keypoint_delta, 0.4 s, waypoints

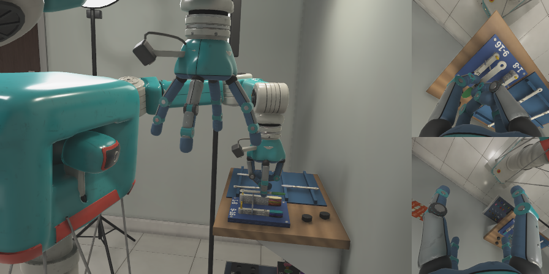R 1 98 484, 0 100 0, 29 0 96, 126, tips 0 -73 123, 72 0 123, 0 72 123, -72 0 123. L 143 288 770, 0 100 0, -99 0 16, 0, tips 0 -12 106, 10 0 123, 0 16 78, -10 0 123. Base. Camera 355, 1 21 98, 100 -3 0

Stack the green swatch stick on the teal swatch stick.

R500500500 L499508500500500501500500501t500497498i496500498m500502501r505500498 B500500500
